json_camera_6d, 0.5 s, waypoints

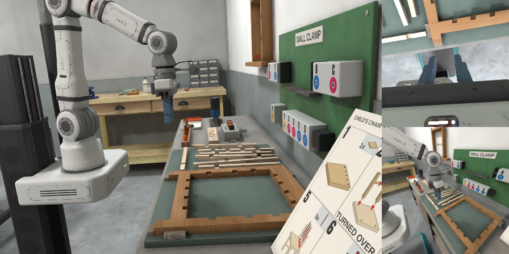R -66 -26 911, 7 98 20, -10 20 -97, 32. Camera 383, -8 -98 -21
{"arm": {"position": [-0.066, -0.026, 0.911], "rotation": [0.992, -0.053, -0.116, -0.103, 0.205, -0.973], "gripper": 0.032}}

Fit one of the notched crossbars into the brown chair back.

{"arm": {"position": [0.061, 0.009, 1.060], "rotation": [0.987, -0.049, -0.156, -0.141, 0.218, -0.966], "gripper": 0.032}}
